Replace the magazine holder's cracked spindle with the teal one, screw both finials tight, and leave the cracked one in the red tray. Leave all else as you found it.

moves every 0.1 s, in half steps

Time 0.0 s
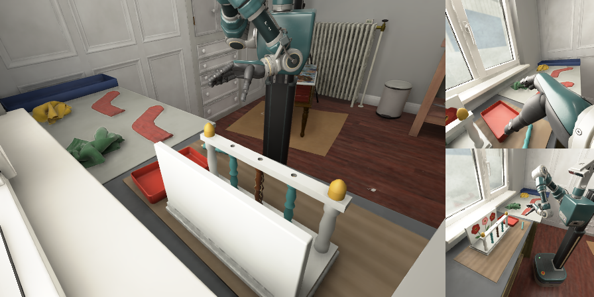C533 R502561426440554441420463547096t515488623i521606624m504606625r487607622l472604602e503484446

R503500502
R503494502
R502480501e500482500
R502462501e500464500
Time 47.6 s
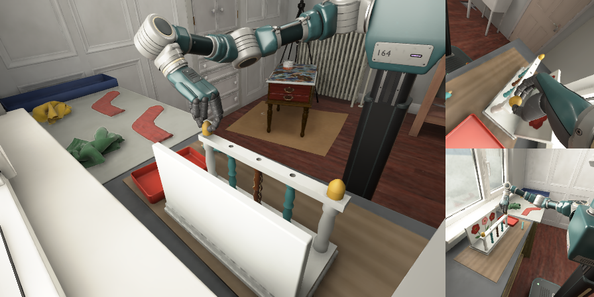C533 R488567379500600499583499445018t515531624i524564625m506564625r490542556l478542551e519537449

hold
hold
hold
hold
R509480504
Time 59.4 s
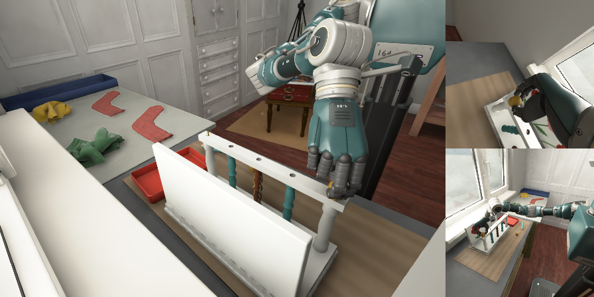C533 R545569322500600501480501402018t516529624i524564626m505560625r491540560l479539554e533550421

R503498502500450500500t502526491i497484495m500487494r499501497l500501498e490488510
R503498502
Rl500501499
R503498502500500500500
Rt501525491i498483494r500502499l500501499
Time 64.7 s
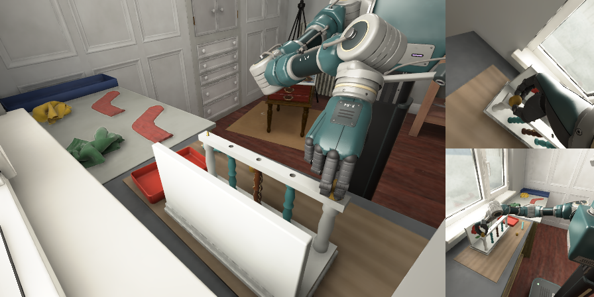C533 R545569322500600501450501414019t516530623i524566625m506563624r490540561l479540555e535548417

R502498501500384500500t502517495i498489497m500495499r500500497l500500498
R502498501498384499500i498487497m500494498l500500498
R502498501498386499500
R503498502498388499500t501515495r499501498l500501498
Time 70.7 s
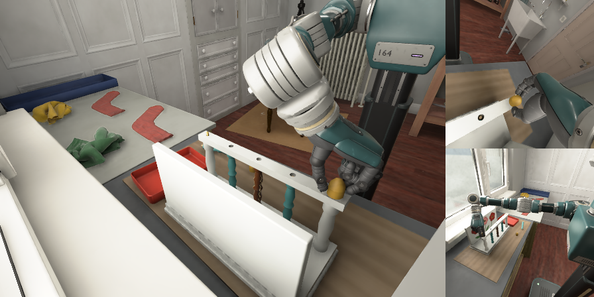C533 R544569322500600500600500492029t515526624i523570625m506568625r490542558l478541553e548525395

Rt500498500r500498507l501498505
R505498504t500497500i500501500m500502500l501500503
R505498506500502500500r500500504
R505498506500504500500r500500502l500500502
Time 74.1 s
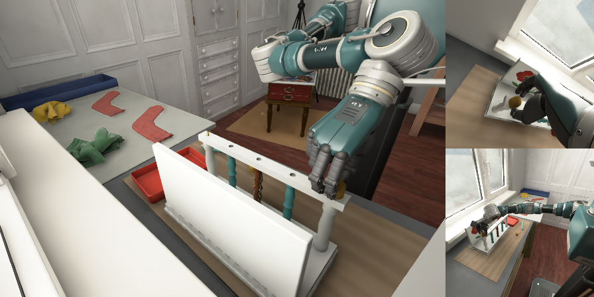C533 R545569322500600501416500445032t515523624i523570626m506570625r490540566l479540559e535538412

Rt500511500i500489500m500489500
R503500500500496500500t500499500i500494500m500495500
Ri500499499m500498500
R503502500500496500500t501510497i499495498m500498498
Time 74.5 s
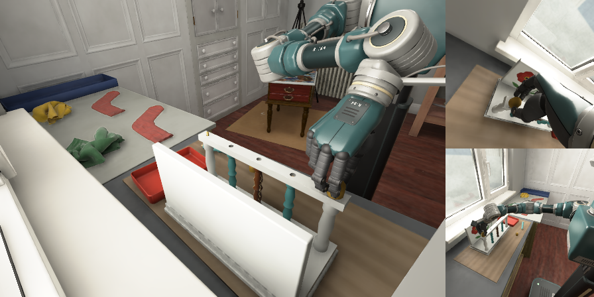C533 R545569322500600501418500443022t515525625i524562626m506562625r490540566l479540559e534538412

Rt501519495i499492497m500495497r500500497l500500498
R504500501500490500500t502524493i498489497m500493497
R502498501500452500500m500492497r500500497l501500497
R500500500500412500500r500500497
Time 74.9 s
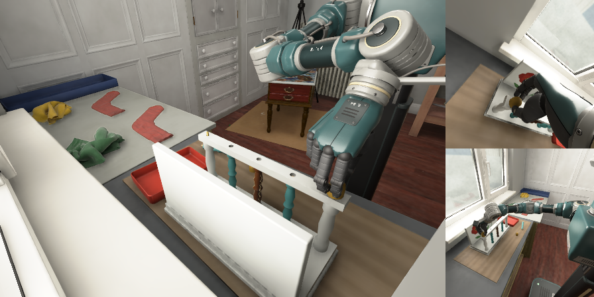C533 R545569322500600501426501432019t515528624i524562626m506562625r490540563l479540557e533538415

R500500500500390500500l501501498e463502562
R502500501498386499500r500500497l500500498
R502500501497390500500e476480535
R502500501497398500500t501521494i498488496r500500497l500500498e481456516
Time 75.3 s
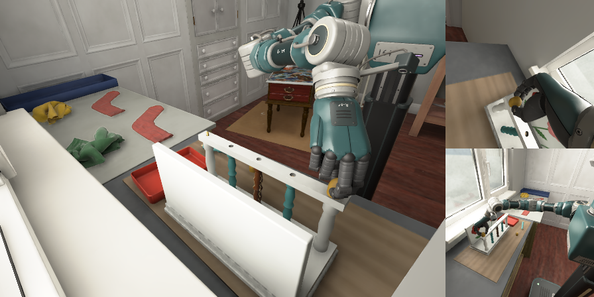C533 R545569322500600501495501400019t516528624i524562626m507562625r490540560l479540554e526537425

R500498500498404499500
R500498500498404499500
R500498500498402499500t500520494r500501498l500501498
R500498500500396500500
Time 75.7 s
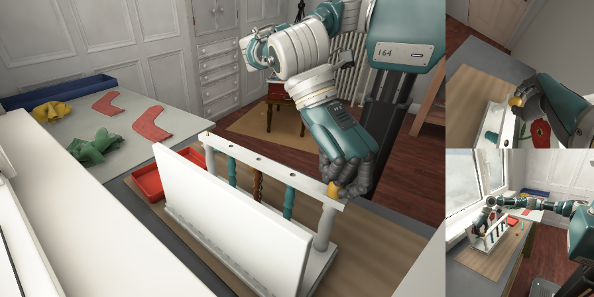C533 R545569322499600500559501419018t516529624i524563626m507562625r490540558l479540552e528534420

R500498500500396500500
R500500500498412499500t500519494i498486495m499491496r499501499l500501499
R500500500498432499500
R500500500500442500500
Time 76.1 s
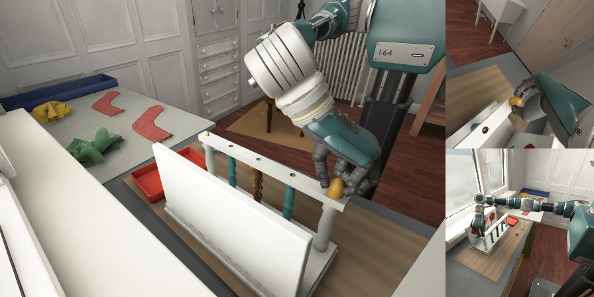C533 R545569322500600499595500468018t516530624i525564626m506562625r490542556l478542551e539530405

R503500500502448501500t500514496i498489497m500493497r500501500
R503500500502466501500t500504499i499496499m500497499
R502500501502488501500t500499500i499500500m500501500r500499500e527476478
R502500504t499499500i500501500r500499500
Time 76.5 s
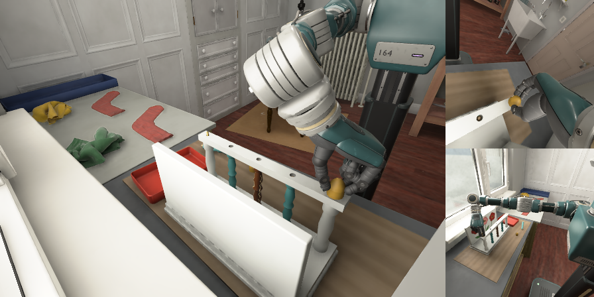C533 R545568321500600500600500492020t517529625i525565626m506563625r490542556l478542550e549523395

Rt499498500i500501500m500502500
Rt499497500i500501500m500502500
Rt499495500i499505499m500505500r500500502l500499501
Rt499497500m500506500r500499504l500498503
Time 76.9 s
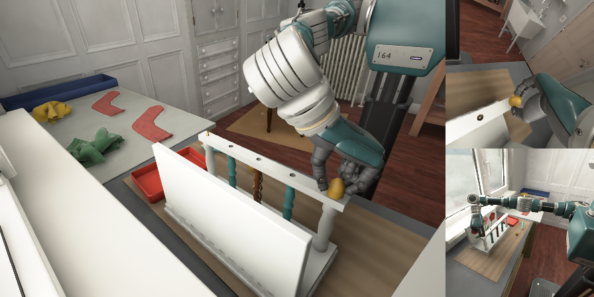C533 R544568321500600500600500492027t516526624i525568626m506566625r490541556l478542551e548523395

Rm500503500r500501505l501498506
R503498502500504500500i499500500r500499506l500500504
R503498502499524502500l500500502
R503498502499546502500i500498500r500499503l500500502
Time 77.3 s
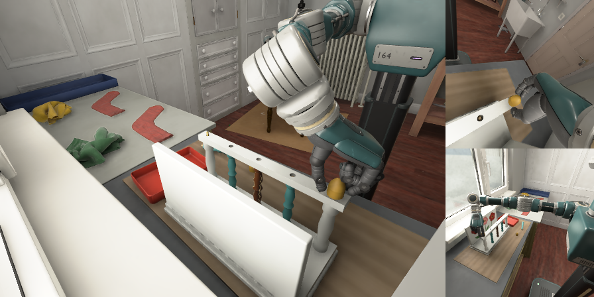C533 R544569321499600500599501485031t515524624i523570626m506569625r490540563l478540556e545524398

R501498506500560500500r500500502
R502498504501570498500r500500502
R503500502500584500500l500500502e439512584
R504498501500598500500
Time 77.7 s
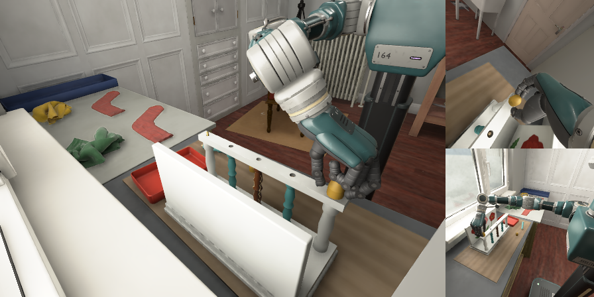C533 R544569321499600501580501440030t515524624i524569626m506569625r490540566l478540558e531528414

R505498504500598500500
R506498502500594500500l501499501
R506500499500590500500e481466536
R506500499500590500500
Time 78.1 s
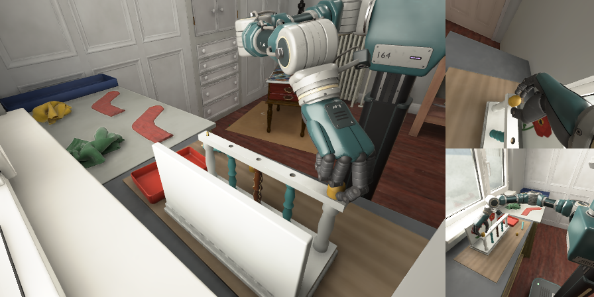C533 R544569322499600501526501403030t515524624i524569626m506569625r490540566l479539559e523524426

R503500500500588500500
R503500500500598500500
R503500500500610500500t500502500i500498500m500498500
R503498500500618500500t500508500i500492500m500493500
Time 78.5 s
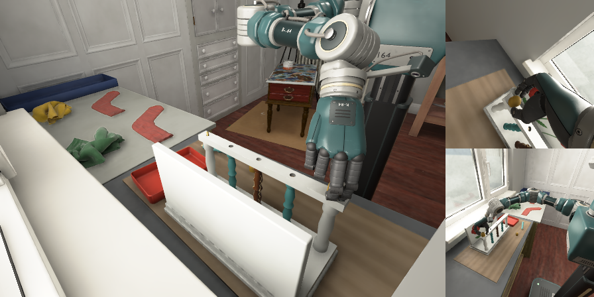C533 R544570322500600501458501409030t515524624i524569626m506569625r490540566l479539560e525518423

R504498498502616501500t500506500i500494500m500495500
R504498498502580501500t500507498i499497499m500498499r500500499l500500499
Rt502514496i499496498m500497498r500500497l500500498
Rt504520494i499493497m500494497l501500497
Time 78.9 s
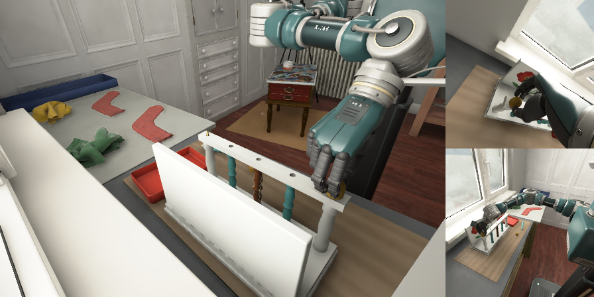C533 R545569322500600501417500444022t513527624i523564625m506564625r490540565l479539559e531518413

R499500502500496500500r500500497
R498500499500462500500t503520494i499491498m500493498r500500497l501501497
R498500499502418501500r500500497
R497498500500392500500r500500497l500500498e466584565
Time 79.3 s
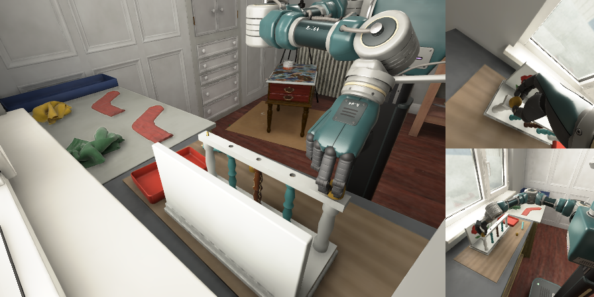C533 R545569322499600501434501425019t514529624i524562625m506562624r490540561l479540555e528519418

R499500502501386498500r500500497l500500498
R499500502498392499500t503521493i498490497m499493497l500500498e484540538
R500500500498400499500
R500500500498406499500t501521493r500501498l500501498
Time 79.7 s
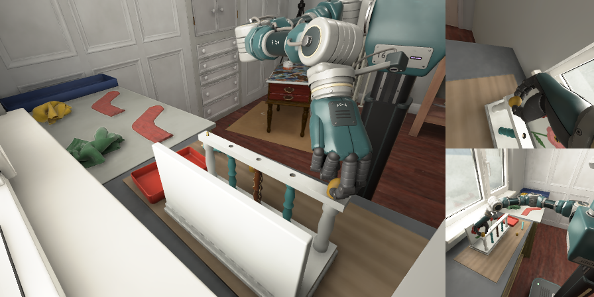C533 R545569322499600501496501400018t515530624i524563625m506562624r490540558l479540553e524529426

R500500500498406499500
R500498500498406499500
R498498499500400497500t500520494i498488496r499502499l500501499
R498498499498394499500
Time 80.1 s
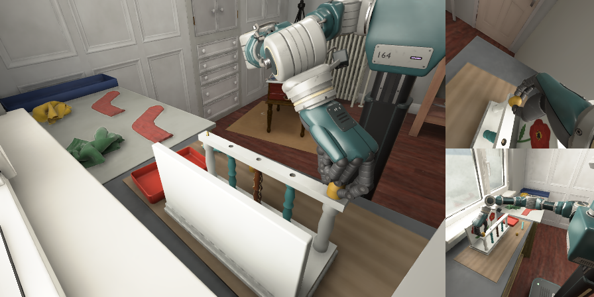C533 R545569322499600501558501418018t515530624i524564626m506562624r491540557l479541551e528532419

R500500500498402499500e558474413
R501500498498424499500
R500500500498442499500t499518494m500492497r500501500
R500500500498448499500
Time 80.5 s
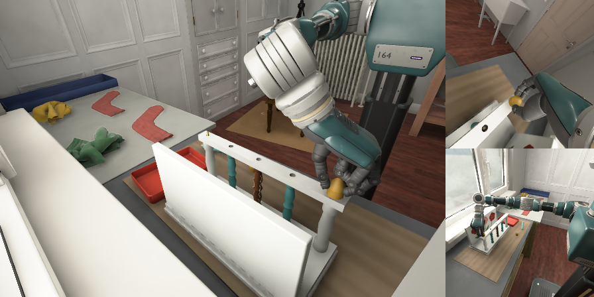C533 R544569322500600500596500471018t515531624i524565626m506563625r490542556l478542551e539527404

R501500498500452500500t499513496i499491497m500494498
R503500500500470500500t500504499i500497499m500498499
R503500502500490500500t500499500i500501500m500500499r500499500e522482481
Rt500499500m500501500
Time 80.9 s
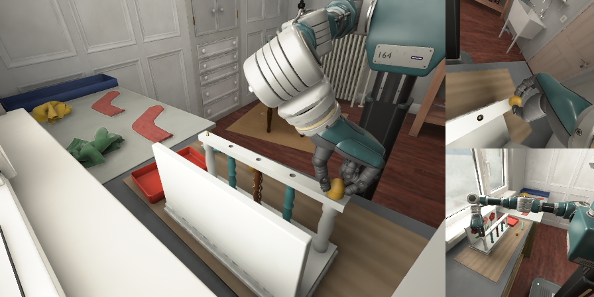C533 R544568321500600500600500492019t515530624i524565626m506563625r490543556l478542551e548523395

Rt500498500i499502500m500502500
R503500502t500497500i499502500m500502500
Rt500496500i500504500m500504500
hold
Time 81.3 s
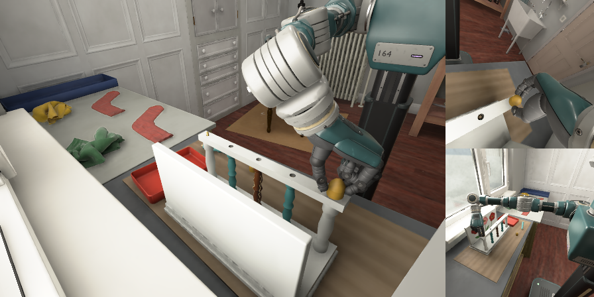C533 R544568321500600500600500492026t515527624i523569626m506567625r490542556l478542551e548522394

hold
R505498504500504500500t500499500i500499500r500498502l500500503
R503498502500522500500t500499500r500499506l500499503
R503500502502544501500r500499505l501498506
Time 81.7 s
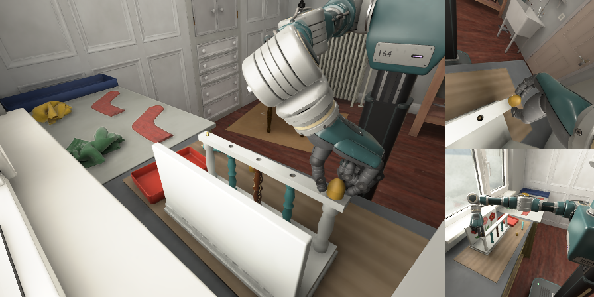C533 R544568321500600500599500486030t515525624i524570626m506569625r490540559l478541553e545523397

R502498504500554500500l500499503
R502496504500560500500r500500502l501498503
R503498502500576500500r500500502l501499503e441518578
R504500501500594500500r500500502
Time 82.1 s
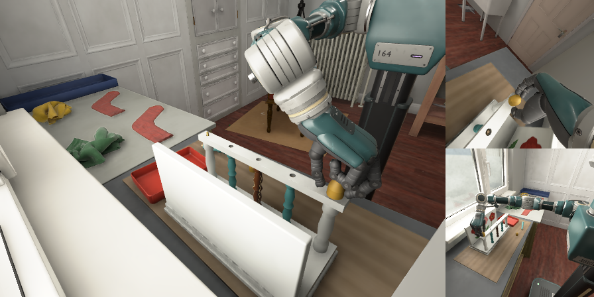C533 R544569321499600501587501452030t515525624i524570626m506569625r490540562l479539557e532528412

R504498501500600500500r500500502
R504498501500596500500r500500502l500500501e464478561
R506498499500592500500r500500502
R506500499500590500500e488482523
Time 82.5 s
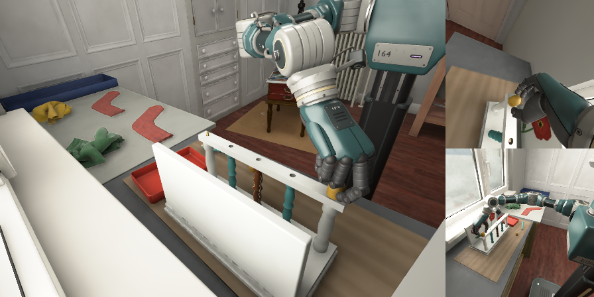C533 R544569322499600501537501407030t515525624i524570626m506569625r490540565l479539559e524524425

R506500499500588500500e499512504
R502502501500594500500e512544484
R502500501502606501500e523540462
R503500500502616501500t500505500i500493499m500495500
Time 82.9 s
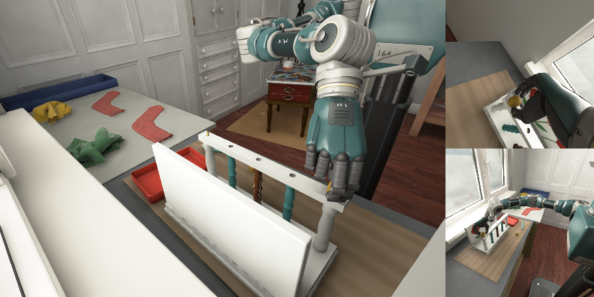C533 R544569322500600501464501407030t515525624i524570626m506569625r490540566l479539559e526530423

R504498498502618501500t500511500m500490500
R503500500502594501500t500507500m500490500
R503500500500548503500t502499499i500496500m500496500
R501500498502512501500t503498499i500496500m500501500
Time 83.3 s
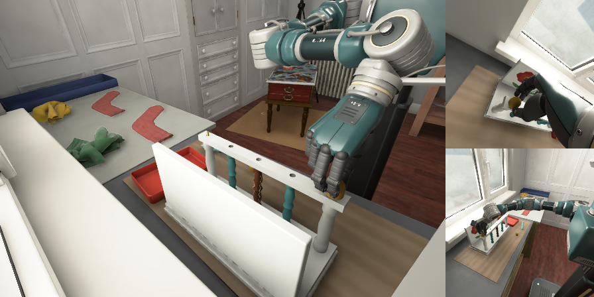C533 R544569322500600501417500445021t512526625i524563625m506561626r490540566l479539559e532530412

Ri500496500
R503500500501472498500t502509499i500500499m500498499
R504500501500430500500t502518497i499497499m500493498r500500498l500501498e468500549
R502500504500398500500t502519495i499496498m500492497r500500497l501500497
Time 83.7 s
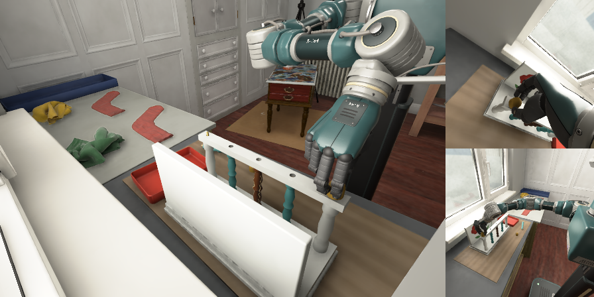C533 R544569321500600501425501434021t514526624i524562625m506561625r490540566l479539559e529530416

R500500503500388500500t501519495i499494498m500492497r500500497l501500497
R500500500498392499500t500520494i498491497m500490496r500500497l501501497e475486544
R501500498498400499500i498490497r500500497l500500497e482464527
R500498500498406499500m499489495r500500497l500500498
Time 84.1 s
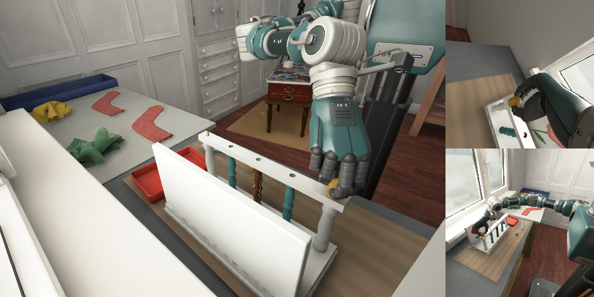C533 R545569322499600501499501400019t515528624i524563625m507561625r490540561l479540555e524527425

R500498500498408499500r500500497l500500498
R500500500498408499500t499519494r500501497l500501498
R499498502498404499500
R497498500498396499500
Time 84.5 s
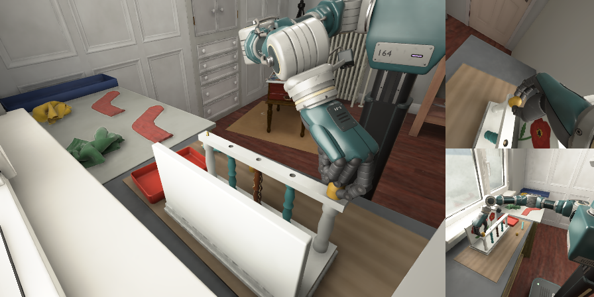C533 R545569321499600501560501420018t515529624i524563625m506561625r490541558l479540552e527530420

R498500499498398499500t498519494r499501499l500501499
R500500500498420499500
R500498500500442500500
R500500500500452500500t498518494r500501499l500501499
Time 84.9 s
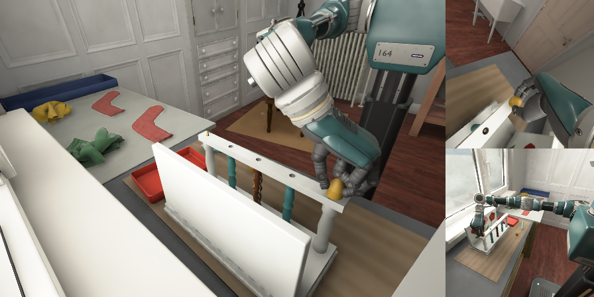C533 R544569321500600500592500461018t514529624i524563625m506561625r490541557l478541552e538528405

R500500500500454500500
R502500501500458500500t498513497i499492498m500492497
R502500501502474501500t499504499i500498499m500497499l500499500
R502500504502492501500t500499500i500501500m500501500r500499501l500499501
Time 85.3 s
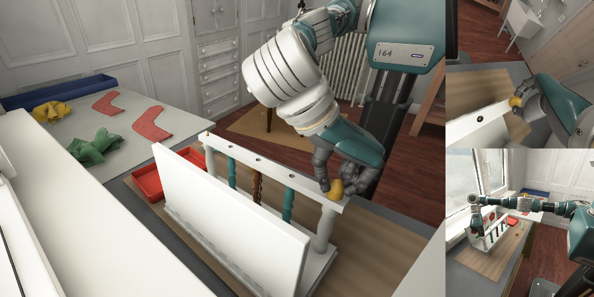C533 R544568321500600500600500491019t514529624i524564626m506562626r490542556l478542551e550522393

R502500504t500499500i500501500m500501500
Rt500498500i499502500m500502500
Rt500497500i499502500m500502500
Rt500496500i500504500m500506500r500500502l501500501
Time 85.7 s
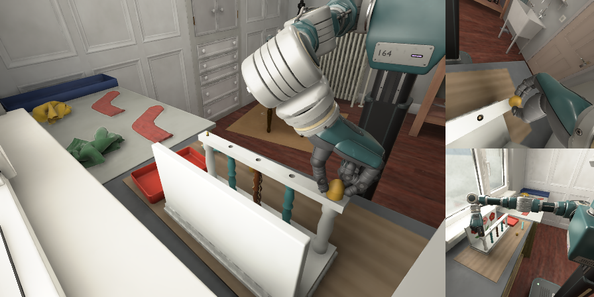C533 R544568321500600500600500491024t514527624i523567626m506565626r490541557l478541552e550522393

Rm500506499l500500503
Rm500504499r500499506l501499503
Rt501498500i500501500m500502500l501497504
R503498502r500500502l501498503
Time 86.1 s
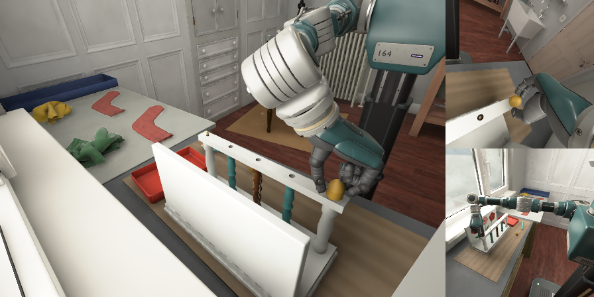C533 R544568321500600500600500491031t514524624i524570626m506570625r490540561l478540555e550522393

R502498501500502500500r500500502l501499503
R504498501500504500500r500500502
R506500502499508502500
R504500505499524502500r500500502l500500501e443514545
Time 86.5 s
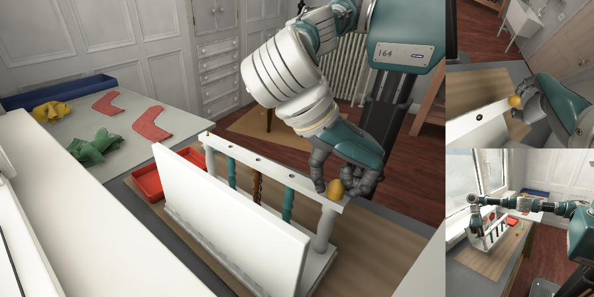C533 R544568320500600500599500489033t515523624i524570626m506571626r490540565l479538558e550522394

R501498506500540500500
R502498507500548500500l500501501
R505500504500548500500
R504498501500562500500e446516565
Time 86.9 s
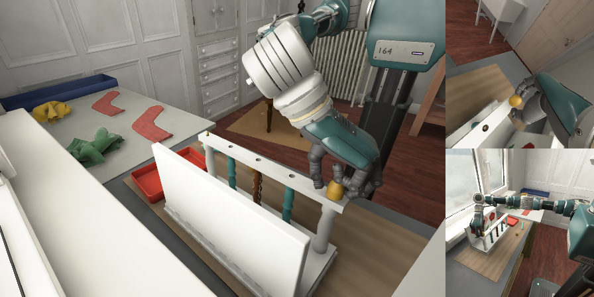C533 R543569321499600500591501459033t515523624i524570626m506571626r490540566l479539559e536526407

R504498501500584500500
R503498502500598500500
R503496502500598500500e459480567
R507498500500592500500
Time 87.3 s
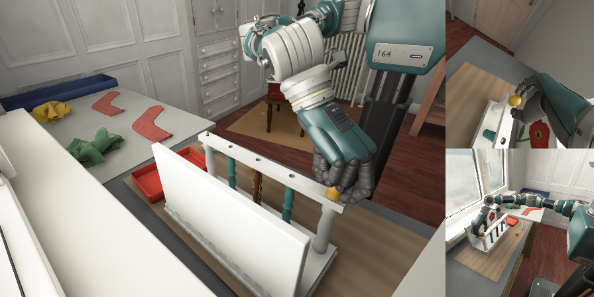C533 R543569321499600501557501418033t515523624i524570626m506571626r490540566l479539559e526526422

R506498499500590500500
R506500499500588500500
R504500501500590500500
R502500501500600500500
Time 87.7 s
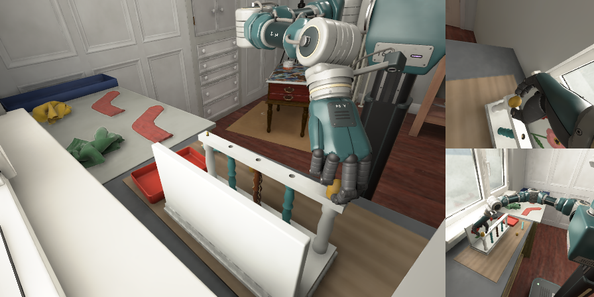C533 R544569322499600502490501401033t515523624i524570626m506571626r490540566l479539559e524519425

R503500500500612500500
R504500498500618500500
R504498498499608502500
R503498500500568503500
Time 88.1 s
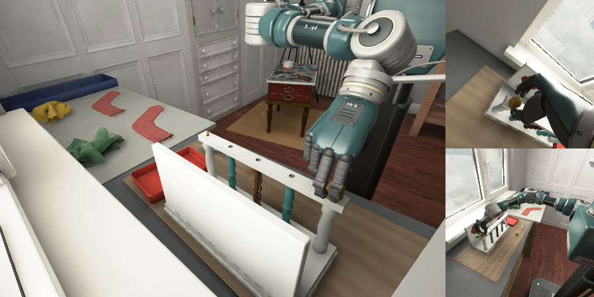C533 R544569321500600500423500436033t515523624i524570626m506571626r490540566l479539559e530517414

hold
hold
hold
hold
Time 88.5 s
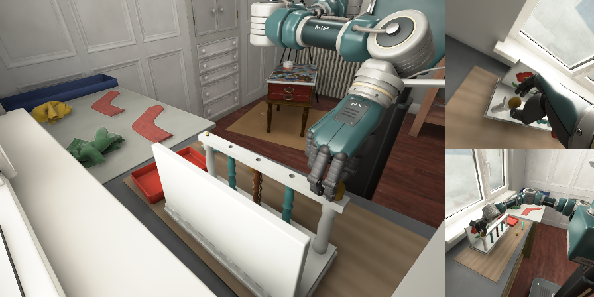C533 R544569321499600501416500446033t515523624i524570626m506571626r490540566l479539559e531517412

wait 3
R504500501
hold
hold
Rt500501500i500498500m500499500
Rt500506500i500492500m500493500
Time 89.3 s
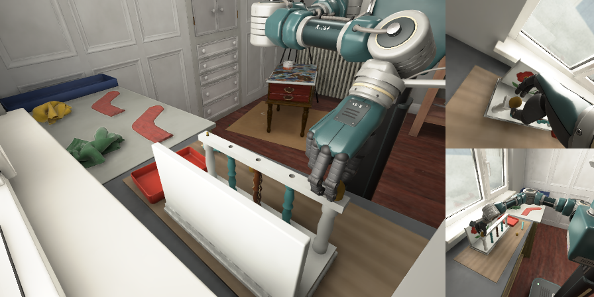C533 R544569321499600501416500446033t515523624i524570626m506571626r490540566l479539559e532517412

R503500502500498500500t500512500i500488500m500488500
Rt500511500i500493500m500494500
R503498502500496500500t500498499i500498499m500494499
Rt500507498i499493498m500496498r500500499
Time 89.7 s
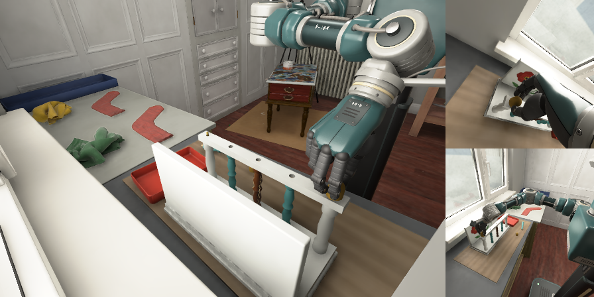C533 R544569322499600501417500444021t515528625i525564627m506564626r490540566l479539559e531517412

R502500501500496500500t501515495i498489496m500492496r500500497l500500498
Rt501522493i498487496m500491495
R504500501500490500500r500500497l501500497
R503500500500452500500r500500497
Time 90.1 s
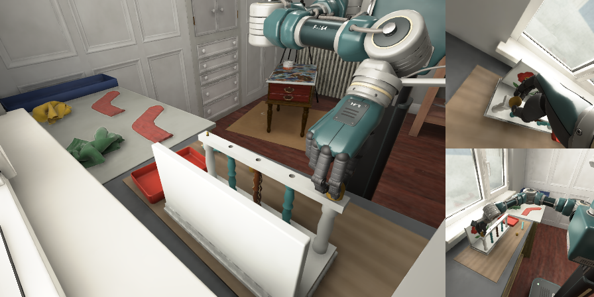C533 R544569322500600501419500441019t515529624i525562626m506562625r490540563l479539557e531517413

R502500501500412500500i497487496r500500497l501501498
R502498501498398499500t503517495i497489496m499492497r500500497l500500498e464508561
R502498501498400499500t503519494i497488496m499491497r500500497l500500498e474500548
R502498501500406500500t502520494i497486496l500500498
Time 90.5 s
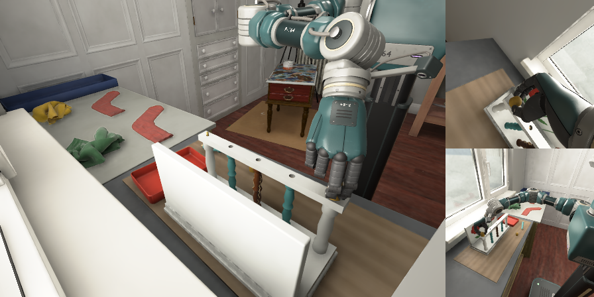C533 R544569322500600502471501404019t516529624i524563626m506562625r490540560l479540554e524518424

R502498501498410499500r500501497l500501498
R502498501498412499500i498486495m500491496l500501498
R500498503498412499500
R502500501498412499500
